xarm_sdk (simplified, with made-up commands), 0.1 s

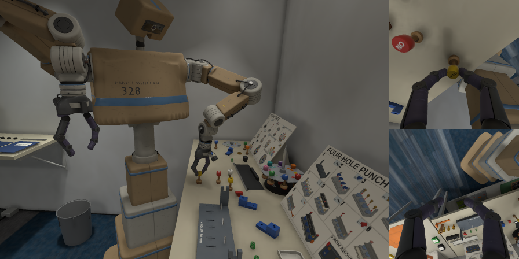R 345 -251 1089, 1 0 -100, -57 82 0, 40, tips 0 -29 146, 0 28 147. L 177 219 838, -20 -5 -98, 26 -97 0, 18, tips 0 16 146, 0 -20 146. Base. Camera 973 -206 1291, -87 43 -26, 44 90 1
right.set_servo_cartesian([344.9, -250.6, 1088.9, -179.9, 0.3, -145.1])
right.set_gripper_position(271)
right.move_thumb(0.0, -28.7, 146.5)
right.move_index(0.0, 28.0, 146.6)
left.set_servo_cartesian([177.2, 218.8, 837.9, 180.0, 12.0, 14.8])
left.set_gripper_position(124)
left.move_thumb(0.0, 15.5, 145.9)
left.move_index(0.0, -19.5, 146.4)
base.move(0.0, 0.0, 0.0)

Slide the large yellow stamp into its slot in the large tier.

right.set_servo_cartesian([344.8, -250.7, 1088.9, -179.9, 0.3, -145.1])
right.set_gripper_position(273)
right.move_index(0.0, 28.4, 146.8)
left.set_servo_cartesian([177.9, 219.7, 847.7, 180.0, 12.1, 15.3])
left.set_gripper_position(23)
left.move_thumb(0.0, 2.5, 140.9)
left.move_index(0.0, 0.2, 138.7)
